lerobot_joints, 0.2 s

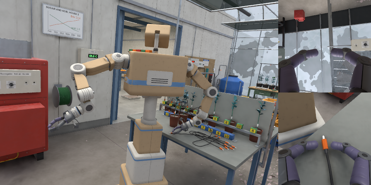R joints -24 53 -65 78 14 33 101, 51 -251 15, 36 74 -57, 90 -44 0, 24, tips 0 -21 130, 0 20 131. L joints -47 67 -100 89 70 -74 78, -277 680 211, -18 84 -51, -98 -21 0, 25, tips 0 21 130, 0 -20 131. Torso joints 678. Base. Camera -1285 517 625, 94 -30 -18, -29 -95 9
{"right_j1.pos": -24.3, "right_j2.pos": 52.7, "right_j3.pos": -65.3, "right_j4.pos": 78.2, "right_j5.pos": 13.9, "right_j6.pos": 33.0, "right_j7.pos": 100.7, "right_grip.pos": 19, "right_thumb_x.pos": 0.0, "right_thumb_y.pos": -21.0, "right_thumb_z.pos": 130.3, "right_index_x.pos": 0.0, "right_index_y.pos": 19.9, "right_index_z.pos": 130.7, "left_j1.pos": -47.2, "left_j2.pos": 67.5, "left_j3.pos": -100.4, "left_j4.pos": 88.6, "left_j5.pos": 70.0, "left_j6.pos": -73.6, "left_j7.pos": 78.2, "left_grip.pos": 20, "left_thumb_x.pos": 0.0, "left_thumb_y.pos": 21.0, "left_thumb_z.pos": 130.4, "left_index_x.pos": 0.0, "left_index_y.pos": -20.4, "left_index_z.pos": 130.6, "t1.pos": 678.1, "forward.pos": 0.0, "left.pos": 0.0, "turn_left.pos": 0.0}

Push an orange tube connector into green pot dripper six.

{"right_j1.pos": -23.2, "right_j2.pos": 50.7, "right_j3.pos": -65.4, "right_j4.pos": 74.9, "right_j5.pos": 12.9, "right_j6.pos": 33.8, "right_j7.pos": 100.8, "right_grip.pos": 19, "right_thumb_x.pos": 0.0, "right_thumb_y.pos": -20.2, "right_thumb_z.pos": 129.8, "right_index_x.pos": 0.0, "right_index_y.pos": 20.6, "right_index_z.pos": 131.1, "left_j1.pos": -47.2, "left_j2.pos": 67.5, "left_j3.pos": -100.4, "left_j4.pos": 88.5, "left_j5.pos": 70.0, "left_j6.pos": -73.7, "left_j7.pos": 78.2, "left_grip.pos": 20, "left_thumb_x.pos": 0.0, "left_thumb_y.pos": 21.1, "left_thumb_z.pos": 130.6, "left_index_x.pos": 0.0, "left_index_y.pos": -21.1, "left_index_z.pos": 130.5, "t1.pos": 678.2, "forward.pos": -0.1, "left.pos": 0.0, "turn_left.pos": 0.0}
